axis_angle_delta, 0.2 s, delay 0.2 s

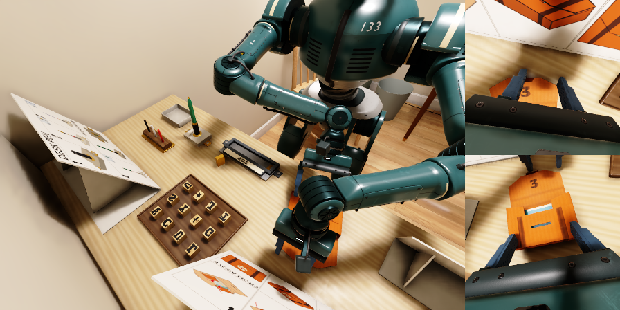R 422 117 40, 62 18 -76, 27 -96 0, 96. L 591 135 22, 17 -3 -99, 7 -100 5, 57. Base. Camera 802 174 570, -52 -46 -72, -60 79 -8

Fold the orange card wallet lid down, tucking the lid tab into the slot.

right position: 0.1 -0.1 -0.6; rotation: -0.20 0.98 -0.04 0.5
left position: -0.1 -0.2 -0.5; rotation: 0.02 -0.23 0.97 12.5; gripper: 5.6
base: 0.0 0.0 0.0
